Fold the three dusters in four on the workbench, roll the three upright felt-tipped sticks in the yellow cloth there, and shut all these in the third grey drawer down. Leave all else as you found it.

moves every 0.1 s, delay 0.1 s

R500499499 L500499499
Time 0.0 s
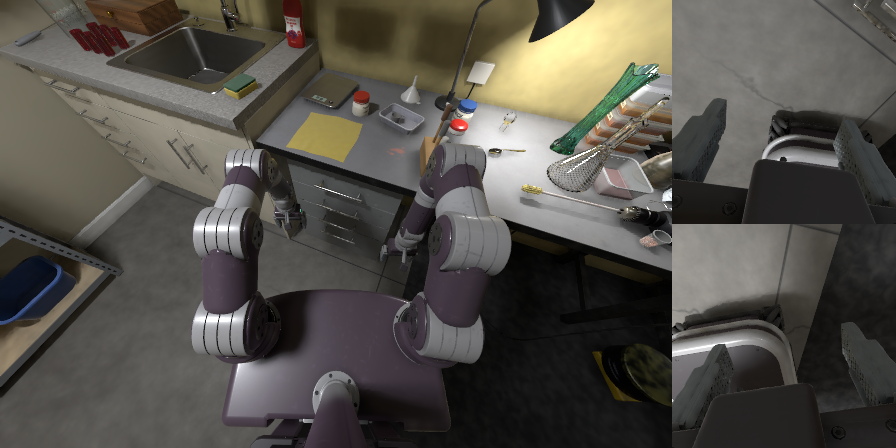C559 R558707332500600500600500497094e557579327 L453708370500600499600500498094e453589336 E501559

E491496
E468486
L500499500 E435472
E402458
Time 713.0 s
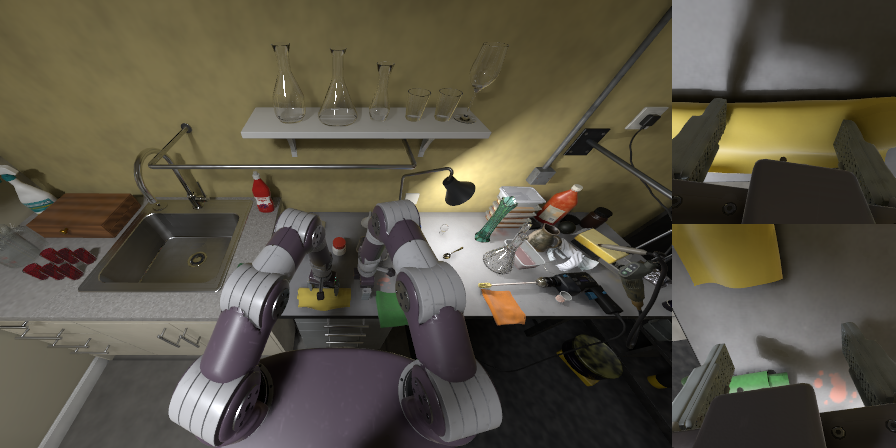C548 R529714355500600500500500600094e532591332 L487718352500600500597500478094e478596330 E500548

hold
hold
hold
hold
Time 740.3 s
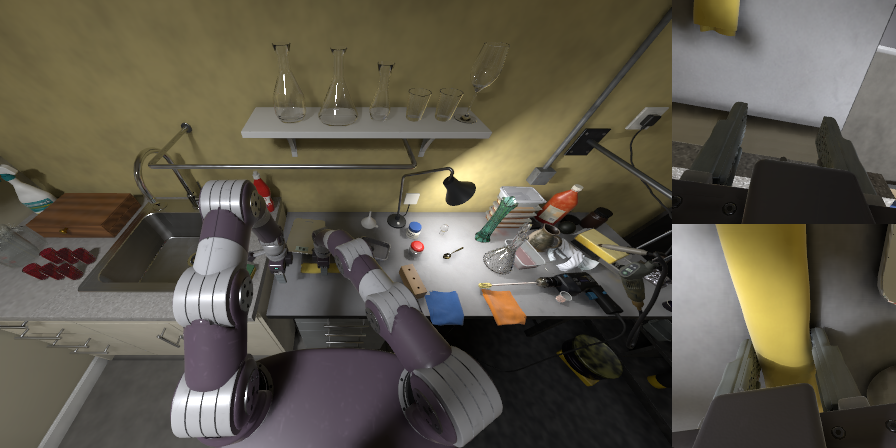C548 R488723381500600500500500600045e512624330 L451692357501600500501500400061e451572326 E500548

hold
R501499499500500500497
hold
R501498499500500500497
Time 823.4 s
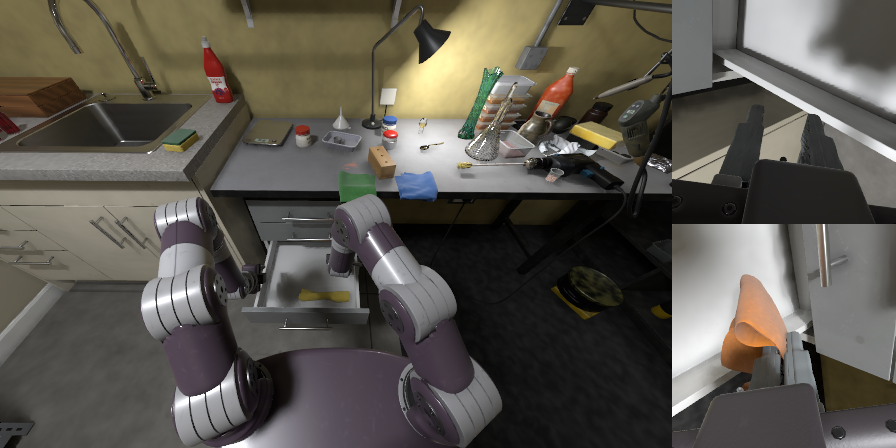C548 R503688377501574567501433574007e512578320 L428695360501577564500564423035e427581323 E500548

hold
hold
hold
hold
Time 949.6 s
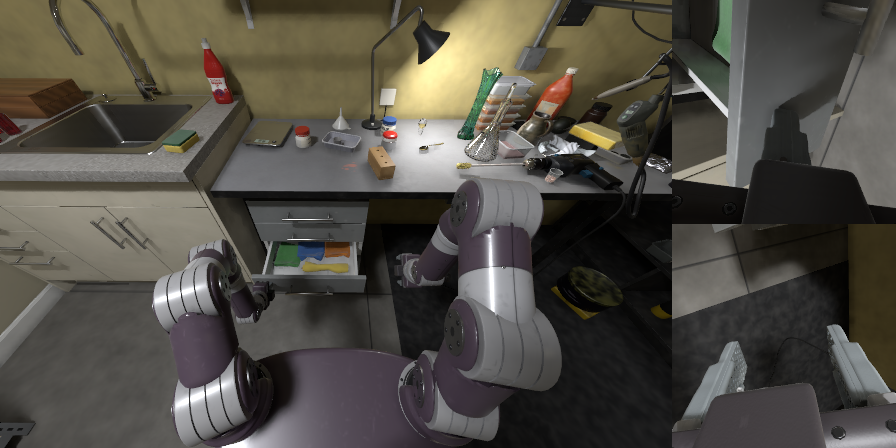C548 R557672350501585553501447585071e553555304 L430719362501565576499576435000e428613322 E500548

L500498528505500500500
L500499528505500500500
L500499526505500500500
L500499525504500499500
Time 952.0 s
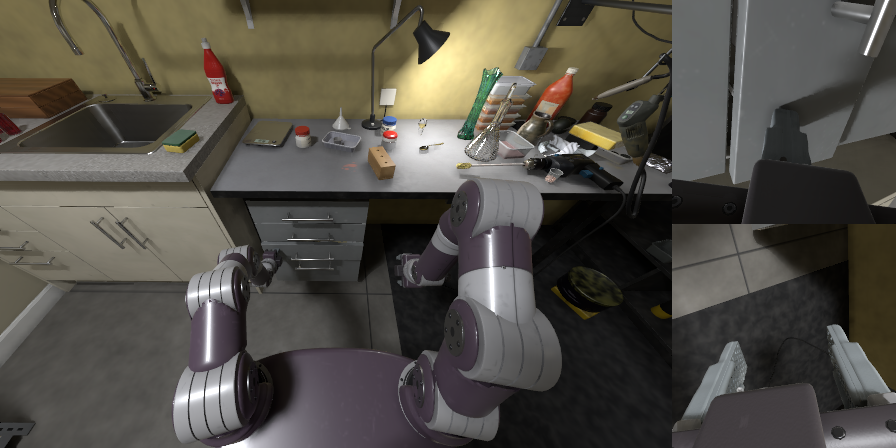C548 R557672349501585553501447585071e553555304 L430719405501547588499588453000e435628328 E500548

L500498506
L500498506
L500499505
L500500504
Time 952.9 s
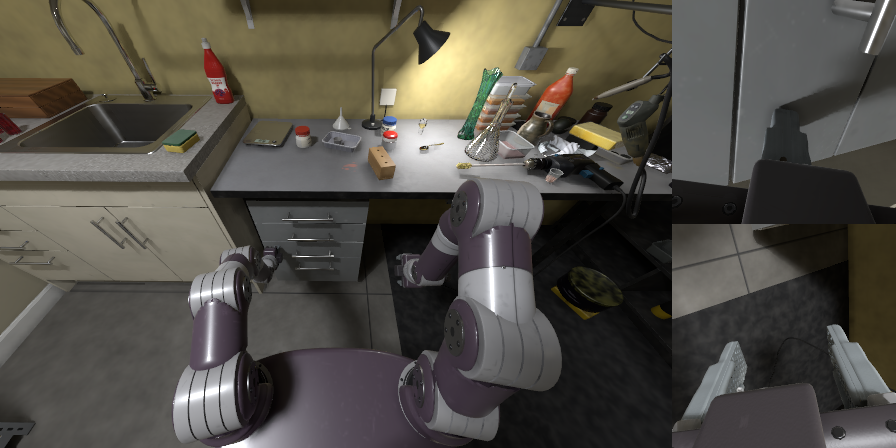C548 R557672349501585553501447585071e553555304 L430719408501547588499588453000e436629329 E500548

L500495489501500500515
L500493479499500500500
L500491473499500500513
L500488470498500500500
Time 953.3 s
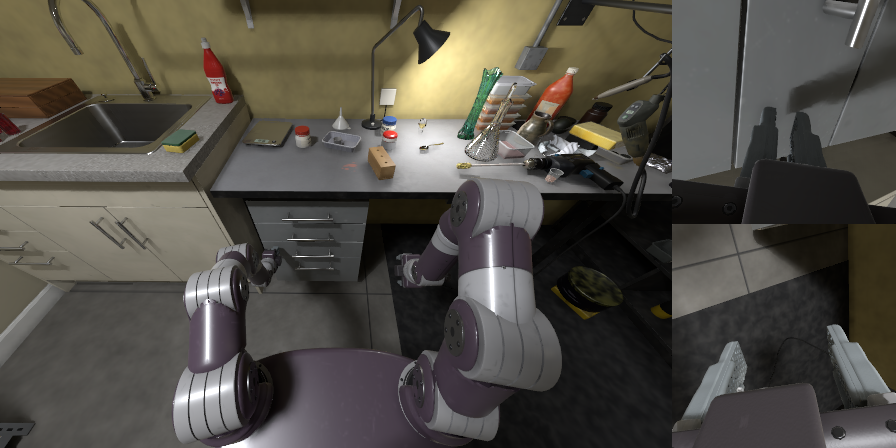C548 R557672349501585553501447585071e553555303 L430717402501548588499588452027e435625328 E500548

L500485469496500500513
L500482468494500500500
L500480469492500500512
L500478469491500500500
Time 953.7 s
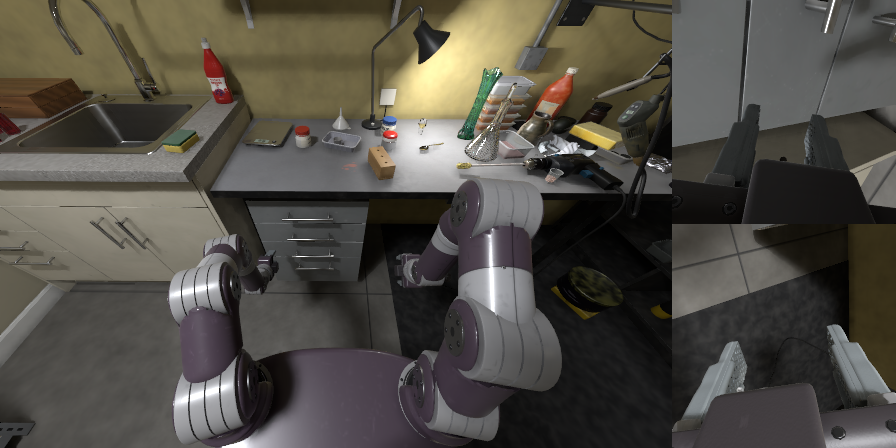C548 R557672349501585553501447585071e553555304 L430710388500554584499584446053e433614326 E500548

L500476470490500500509
L501475471489500500500
L501475472490500500507
L501476472491500499500
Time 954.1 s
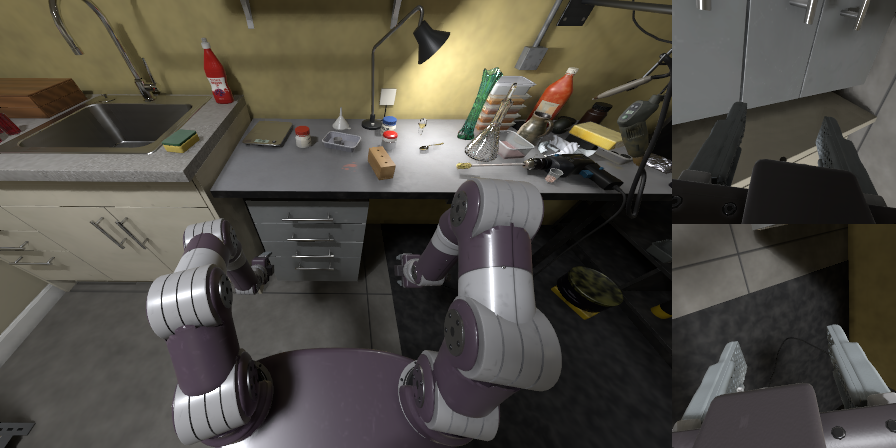C548 R557672349501585553501447585071e553555304 L430700376500566575499575434069e433596322 E500548

L501475472491500499506
Re500500499 L501474472491500500500e501462487
L502474473491500500504
L503475476492500500500
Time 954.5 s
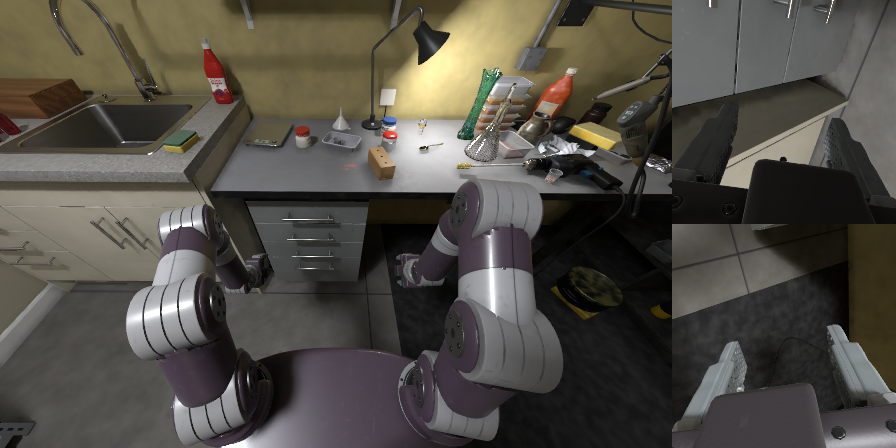C548 R557672349501585553501447585071e553556303 L430689364500575566500566425079e433580316 E500548

L503478479493501500500
L502482484494501500500
L501487488495500500500
L501492494
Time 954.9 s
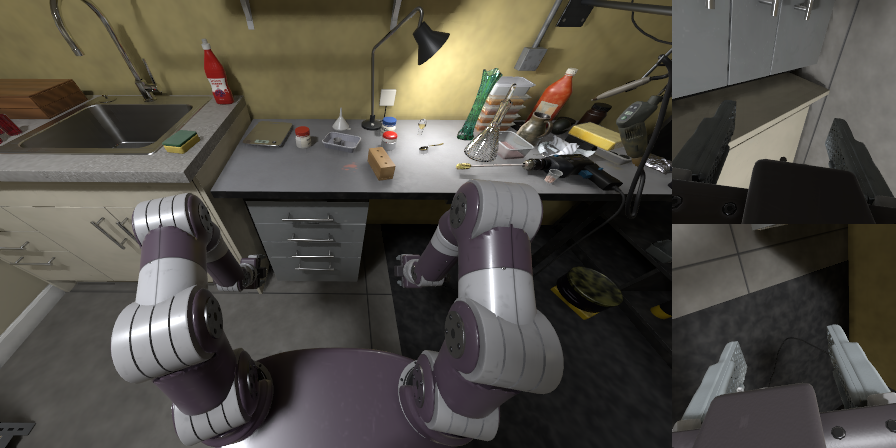C548 R557672350501585553501447585071e553556304 L431681356500581559499559419079e435567309 E500548

L501497498
hold
hold
hold
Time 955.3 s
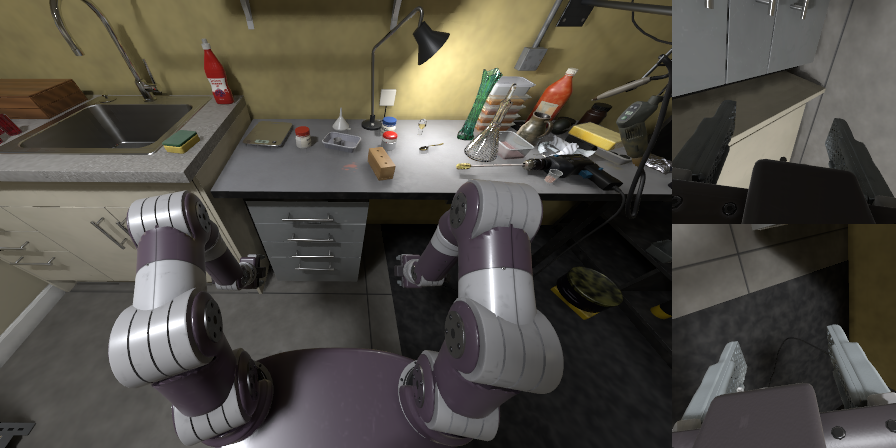C548 R557672349501585553501447585071e553556304 L431680355500582558499558418079e436565308 E500548

hold
hold
hold
hold
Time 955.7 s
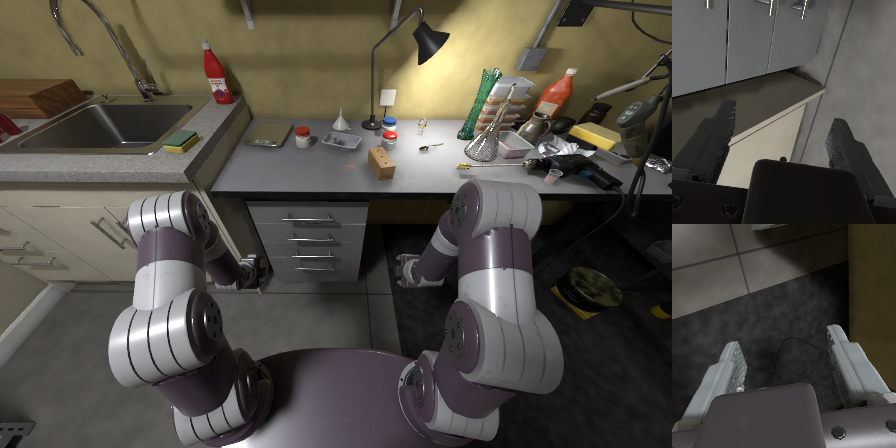C548 R557672349501585553501447585071e553556304 L431680355500582558499558418079e436565308 E500548

hold
hold
hold
hold
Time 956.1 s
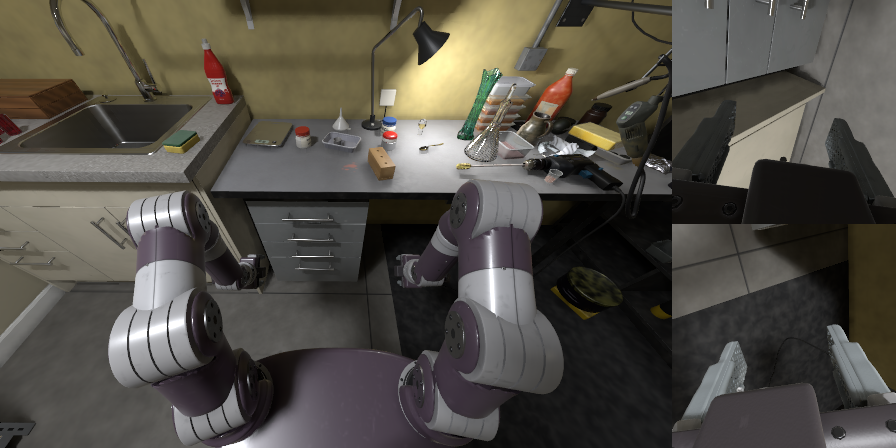C548 R557672349501585553501447585071e553556304 L431680355500582558499558418079e436565308 E500548

done
